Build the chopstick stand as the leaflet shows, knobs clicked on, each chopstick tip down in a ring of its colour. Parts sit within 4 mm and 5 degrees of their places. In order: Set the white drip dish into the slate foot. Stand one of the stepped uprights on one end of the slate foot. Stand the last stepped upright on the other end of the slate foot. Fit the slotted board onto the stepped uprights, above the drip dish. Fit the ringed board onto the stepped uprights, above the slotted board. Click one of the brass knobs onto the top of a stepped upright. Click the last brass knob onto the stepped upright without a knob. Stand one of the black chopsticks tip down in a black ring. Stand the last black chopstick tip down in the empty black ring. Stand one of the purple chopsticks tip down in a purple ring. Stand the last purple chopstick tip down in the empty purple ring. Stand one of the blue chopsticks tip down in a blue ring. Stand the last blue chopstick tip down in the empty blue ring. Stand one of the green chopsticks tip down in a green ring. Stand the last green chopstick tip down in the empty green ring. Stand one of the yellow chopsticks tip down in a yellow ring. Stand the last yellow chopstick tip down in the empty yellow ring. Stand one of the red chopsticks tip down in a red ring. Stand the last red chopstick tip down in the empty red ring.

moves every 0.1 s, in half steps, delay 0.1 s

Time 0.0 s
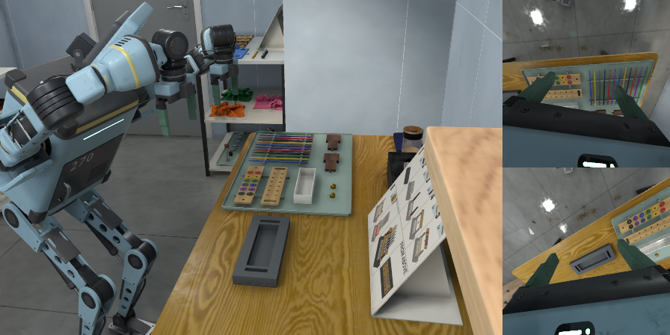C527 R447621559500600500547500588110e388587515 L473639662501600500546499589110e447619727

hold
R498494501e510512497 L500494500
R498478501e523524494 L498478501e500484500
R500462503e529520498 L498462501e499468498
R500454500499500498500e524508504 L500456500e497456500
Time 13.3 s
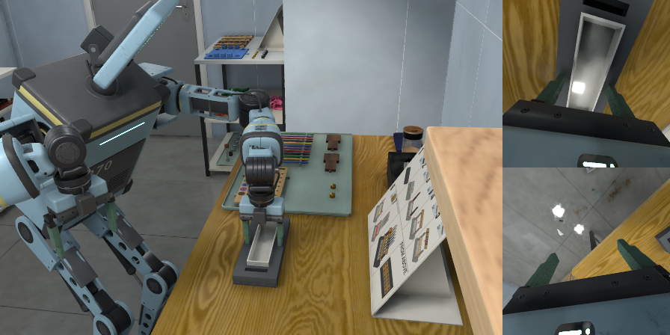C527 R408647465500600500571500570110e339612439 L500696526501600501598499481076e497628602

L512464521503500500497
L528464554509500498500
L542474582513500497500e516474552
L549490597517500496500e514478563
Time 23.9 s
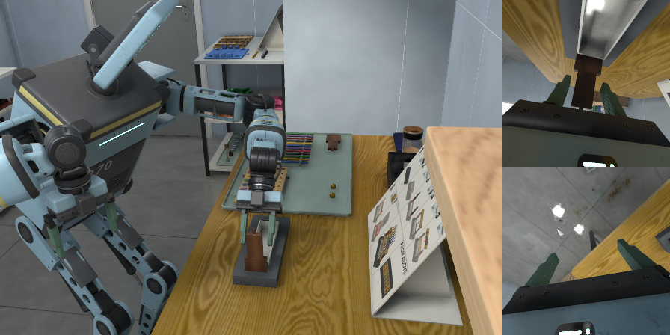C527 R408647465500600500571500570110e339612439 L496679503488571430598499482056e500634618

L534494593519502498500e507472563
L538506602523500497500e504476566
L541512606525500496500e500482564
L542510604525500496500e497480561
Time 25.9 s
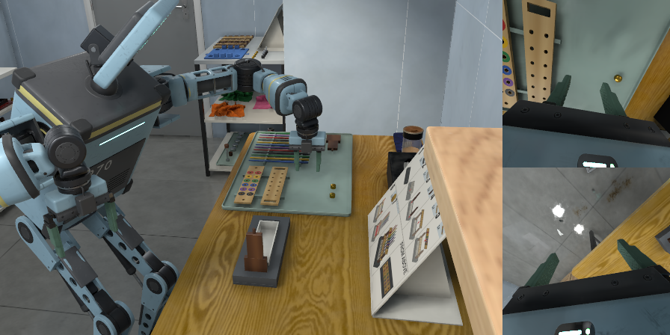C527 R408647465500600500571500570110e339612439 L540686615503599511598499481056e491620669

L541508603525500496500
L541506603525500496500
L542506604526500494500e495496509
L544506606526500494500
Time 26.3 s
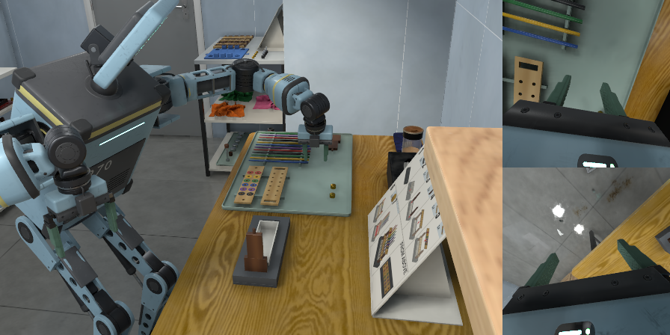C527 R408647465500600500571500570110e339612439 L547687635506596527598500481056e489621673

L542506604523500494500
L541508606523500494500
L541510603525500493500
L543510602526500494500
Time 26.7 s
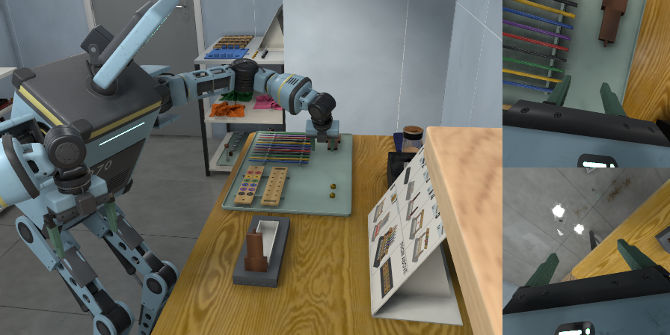C527 R408647465500600500571500570110e339612439 L558689661509588547598499481056e488621675

L543510602525500496500e508508488
L543510602523500494500e509508485
L541510596523500494500e509510480
L536512584521500494500
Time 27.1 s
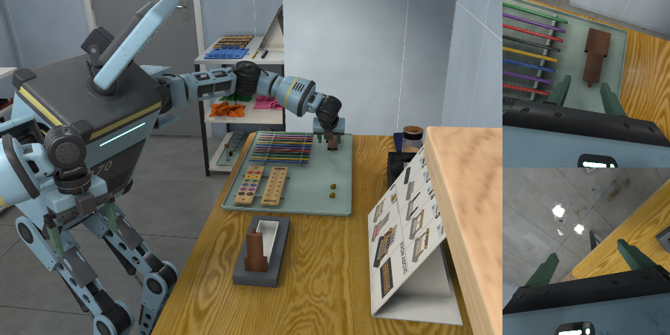C527 R409647465500600500571500570110e339612439 L566691684512578562598500482056e490623673

L529510562516502495500
L518506539510502497500
L509502518
L505500503502500499500
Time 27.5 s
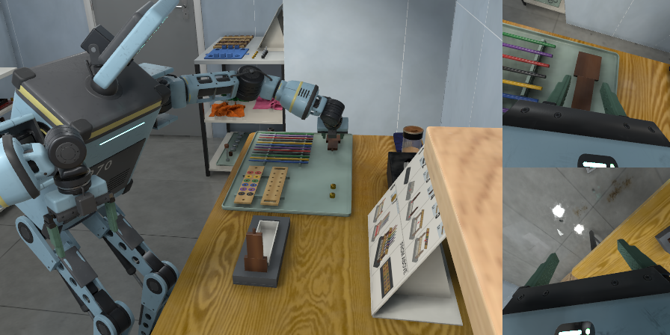C527 R409647465500600500571500570110e339612439 L571693695513571569598500481056e492627669

hold
hold
L499512498
L498522501
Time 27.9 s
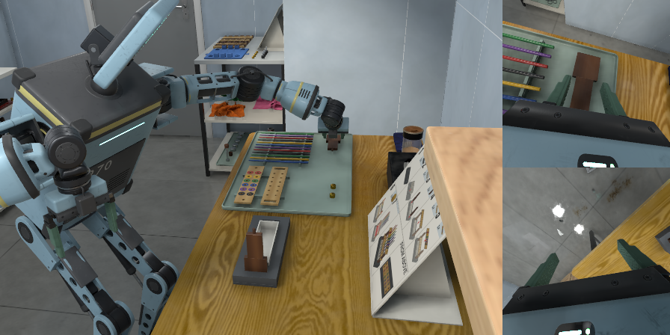C527 R408647465500600500571500570110e339612439 L572693696514570570598500481056e492627668

L498528501
L500528500
L500522497
L502512499
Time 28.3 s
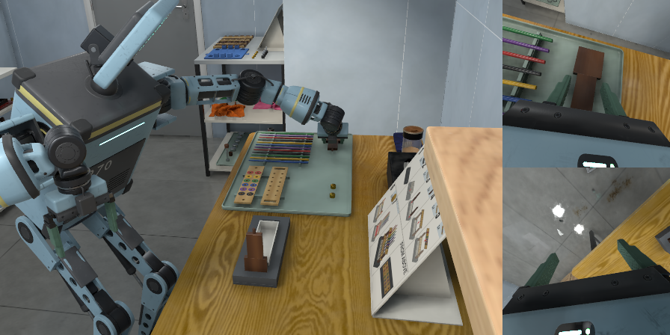C527 R408647465500600500571500570110e339612439 L571699696514570570598500481056e493630666

L500506500
hold
hold
hold
L500500500500500500460
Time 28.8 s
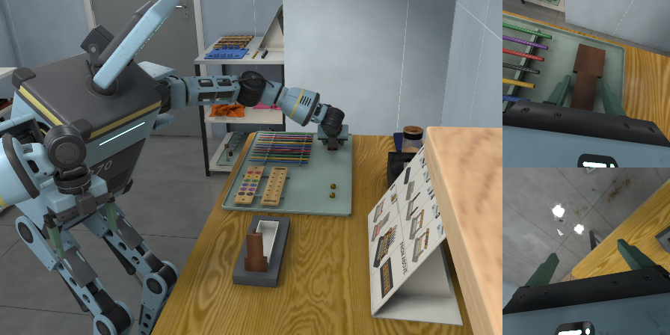C527 R408647465500600500571500570110e339612439 L571700696514570570598500481056e493631665

L500500500500500500460
L500500500500500500460
L500500500500500500462
hold
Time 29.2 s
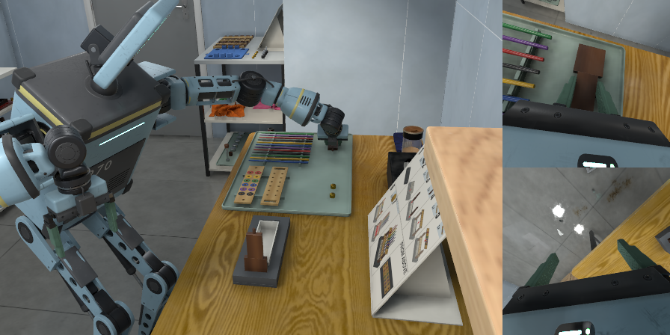C527 R408647465500600500571500570110e339612439 L571700696514570570598500481037e493631666

hold
L500492500
L500476500
L495454491497500500500
L486438473491500502500
L474440449484500505500
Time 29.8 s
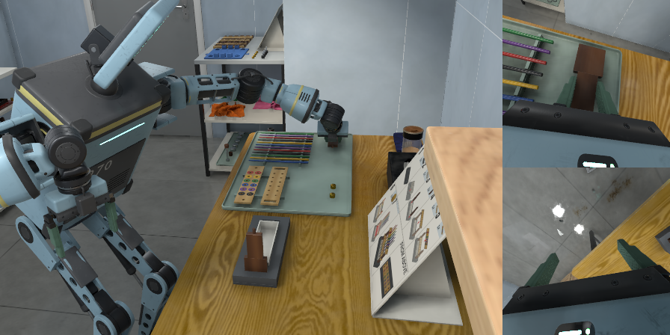C527 R409647465500600500571500570110e339612439 L571695695514571569598499481037e492628668

L462456420477500506500
L453472402469500507500e478470533
L450482396468500508500
L449488395466500509500
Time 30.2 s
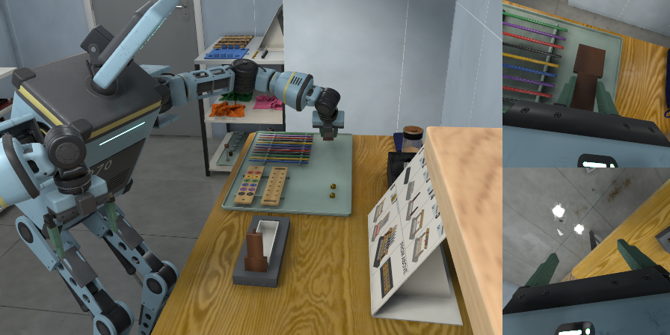C527 R408647465500600500571500570110e339612439 L564685679512582556598499481037e487621676

L448490390465500507500
L448488393465500507500
L449488392465500507500
L449490392465500507500
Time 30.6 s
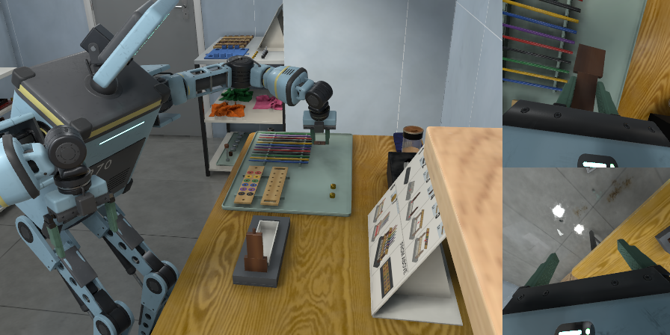C527 R408647465500600500571500570110e339612439 L553682657508594534598499480037e484619680

L449490392466500509500e500492503
L448488393466500509500
L448486390465500507500
L448486390465498507500
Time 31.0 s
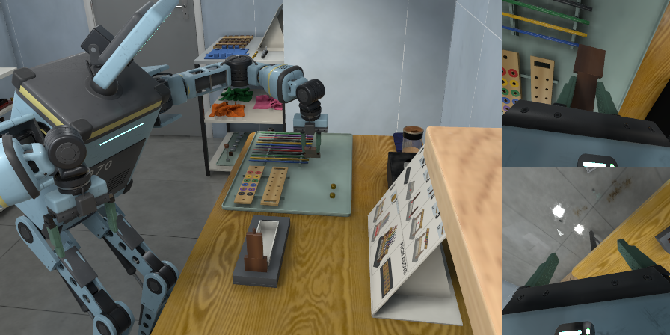C527 R408647465500600500571500570110e339612439 L542679634503599510598499481037e484618681

L448488390465498507500
L448486390465500507500e507498492
L448486390465500507500e508498488
L449484392465500507500e510498487
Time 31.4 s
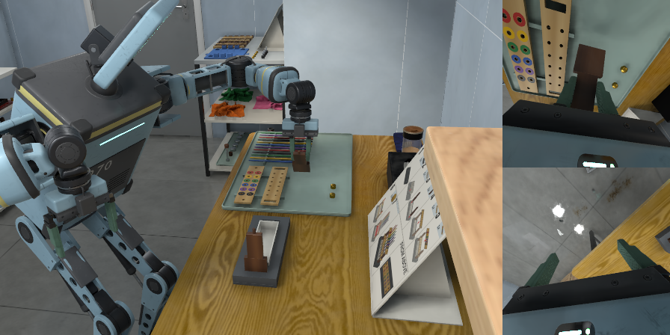C527 R408647465500600500571500570110e339612439 L531677610498599485598499481037e484619680

L448486390463500509500
L450486389463500509500
L448488390465500507500
L449492392465500507500
